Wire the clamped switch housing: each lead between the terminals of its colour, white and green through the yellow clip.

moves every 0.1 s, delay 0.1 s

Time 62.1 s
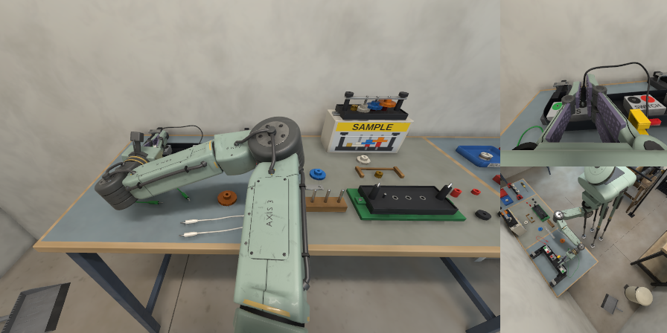C538 R425583396501504600600508499009e511553331 E500538

R497501510498500493500e499506502
Re501504501
hold
R500500500
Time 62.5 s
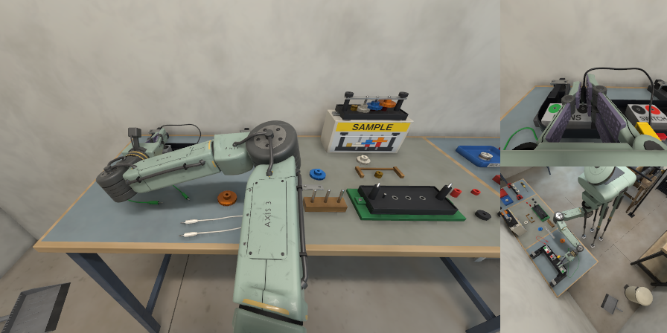C538 R424584399501507600600499499009e510556332 E500538

hold
hold
hold
hold
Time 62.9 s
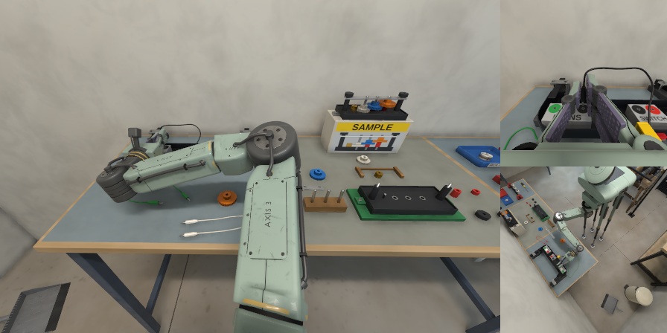C538 R424584399501507600600499499009e510556332 E500538

hold
R500501500500500499500
R500503500500500498500
R500506501500500498500
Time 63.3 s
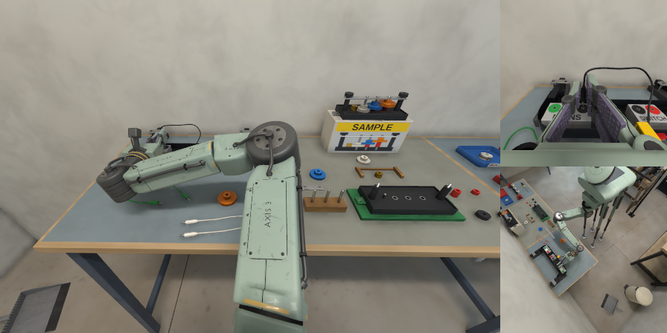C538 R424584399501507600600498499009e510556332 E500538

R500508501500500498500
R500512500
R500514500
R500514500
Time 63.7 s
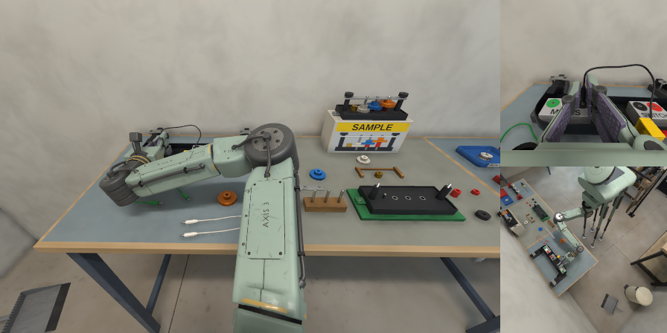C538 R424588399501506600600496499009e509557333 E500538

R500513500499500499500
R500509500
R500505501
R500502501
